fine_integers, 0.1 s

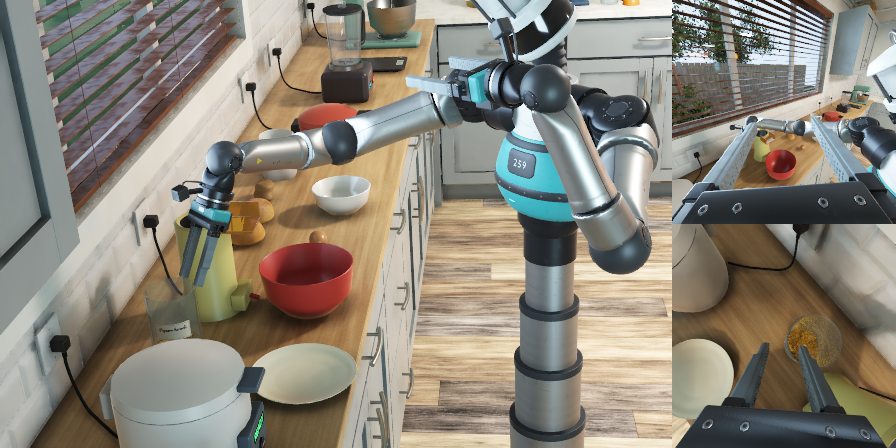R 606 -341 171, 45 2 -89, 2 -100 -1, 43. L 333 56 576, 0 -100 -7, -99 -1 11, 80. Camera 1337 1194 1011, -52 -75 -41, -80 60 -7
60616,-34147,17058,-30457,-308,-7239,4263,33284,5630,57553,13130,-11769,10992,8000

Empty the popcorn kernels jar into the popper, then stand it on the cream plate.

61092,-34358,16009,-30454,-298,-7244,4263,33278,5628,57554,13128,-11770,10992,8000
